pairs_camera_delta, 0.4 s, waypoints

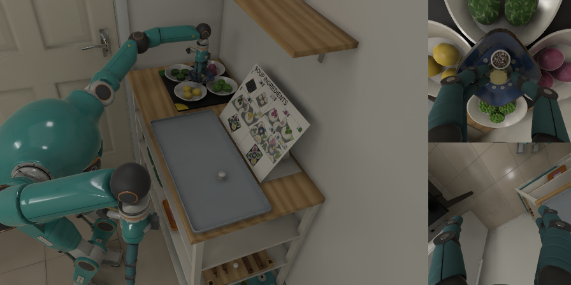R -164 239 786, -6 72 70, 15 -68 72, 126, tips 0 -75 146, 12 74 147, -12 74 147. L -66 -341 1754, -7 71 70, 40 -62 67, 36, tips 0 27 146, 12 -26 146, -12 -26 147. Base. Camera 1039, 7 -72 -69

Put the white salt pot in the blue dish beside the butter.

L: position x=+9 y=-3 z=-53 grip=+1 thumb thumb_x=+0 thumb_y=+0 thumb_z=+0 index index_x=+0 index_y=+0 index_z=+0 middle middle_x=+0 middle_y=-1 middle_z=+0 | base forward=+0 left=+0 turn_left=+0.0
